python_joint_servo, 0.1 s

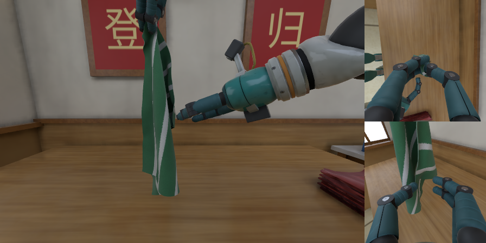R joints 55 58 -45 130 -137 43 -53, 463 -18 1073, 58 73 -37, 78 -62 0, 30, tips 0 -24 146, 12 23 147, -12 23 146. L joints 137 35 -97 71 -69 104 54, 482 68 1254, 25 36 -90, 97 -10 23, 0, tips 0 -1 142, 12 1 146, -12 -9 144. Torso joints 488. Base. Head 0 10. Camera 201 0 1103, 99 0 -17, 0 -100 0
right.servo_j([0.961, 1.012, -0.784, 2.273, -2.384, 0.746, -0.917])
right.gripper.move(0.030)
right.move_thumb(0.000, -0.024, 0.146)
right.move_index(0.012, 0.023, 0.147)
right.move_middle(-0.012, 0.023, 0.146)
left.servo_j([2.399, 0.606, -1.694, 1.245, -1.205, 1.809, 0.940])
left.gripper.move(0.000)
left.move_thumb(0.000, -0.001, 0.142)
left.move_index(0.012, 0.001, 0.146)
left.move_middle(-0.012, -0.009, 0.144)
torso.move(0.488)
base.move(0.000, 0.000, 0.000)
head.move(-0.001, 0.173)

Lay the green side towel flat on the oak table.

right.servo_j([0.974, 0.980, -0.792, 2.270, -2.401, 0.777, -0.905])
left.servo_j([2.399, 0.606, -1.694, 1.245, -1.205, 1.809, 0.941])
left.move_thumb(0.000, -0.021, 0.129)
left.move_index(0.012, 0.021, 0.134)
left.move_middle(-0.012, 0.004, 0.137)
head.move(0.001, 0.175)
